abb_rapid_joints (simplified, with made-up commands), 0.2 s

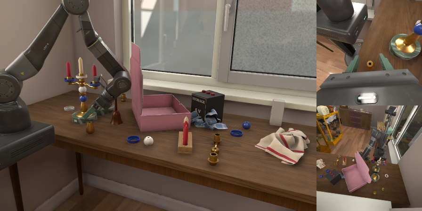R joints 43 49 93 18 83 15, 293 -211 957, -27 68 -68, 93 37 0, 60. Torso joints 535. Base. Camera -610 -979 1373, 86 40 -31, 42 -91 2
MoveAbsJ [43.3,48.8,92.7,18.2,83.0,15.3], v10, fine, tool0;
g_MoveTo 60.1;
Set_torso [535.0];
Set_base [0.0,0.0,0.0];

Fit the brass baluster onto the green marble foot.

MoveAbsJ [43.6,50.2,91.3,17.5,83.9,14.8], v40, fine, tool0;
